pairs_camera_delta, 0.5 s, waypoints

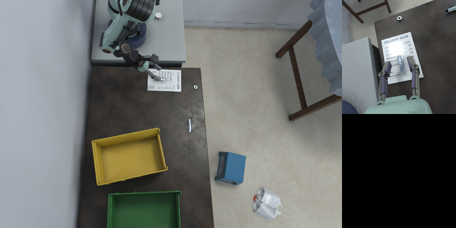R -56 -170 898, 57 25 78, -1 95 -30, 38. Camera 878, 9 -30 -95

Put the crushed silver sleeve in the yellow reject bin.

position x=-1 y=+13 z=+44 rotation rx=+0.1 ry=+0.0 rz=-0.3
